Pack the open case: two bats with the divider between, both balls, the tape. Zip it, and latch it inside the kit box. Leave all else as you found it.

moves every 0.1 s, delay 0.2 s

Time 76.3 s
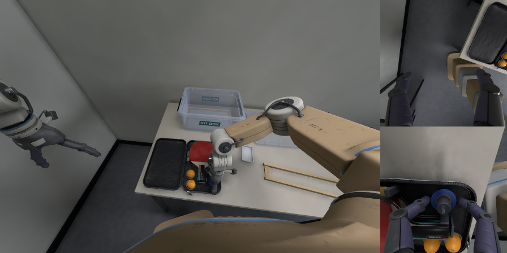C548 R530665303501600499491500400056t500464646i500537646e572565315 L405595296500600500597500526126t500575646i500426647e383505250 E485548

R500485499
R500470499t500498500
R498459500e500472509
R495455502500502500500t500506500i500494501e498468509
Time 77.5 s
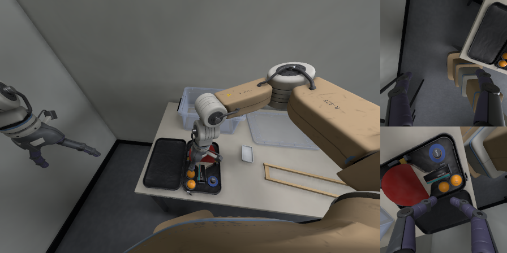C548 R502631313487599502440494420021t500481645i500518645e560543319 L405594296500600500597500526126t500575646i500426647e383505250 E485548

R453477516500528508500t500502500i500496500
R452474517500528508500t500500501i500500501
R453475516500528508500t500504499i500495499
R455477515500528508500t500499501i500502501
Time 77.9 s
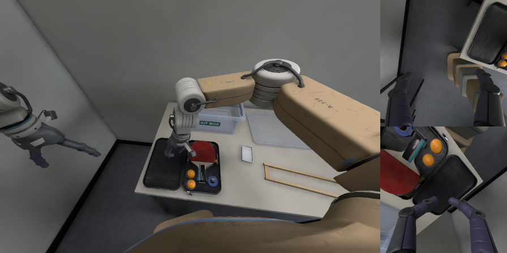C548 R481620320478597508414485451018t500482645i500517646e547540317 L405594296500600500597500526126t500575646i500426647e383505250 E485548

R468488511500520506500
R480498507501512504500t500497501
R492501503501506502500
Ri500501500
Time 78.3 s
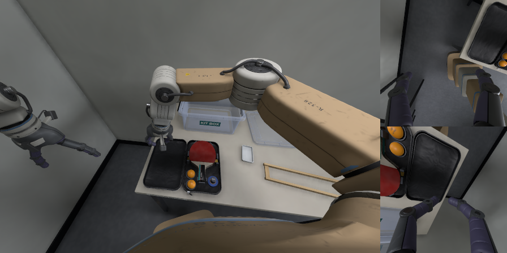C548 R465615326474595515405477481020t500481646i500518646e536539312 L406594296500600500597500526126t500575646i500426647e383505250 E485548

hold
R501499499
hold
hold
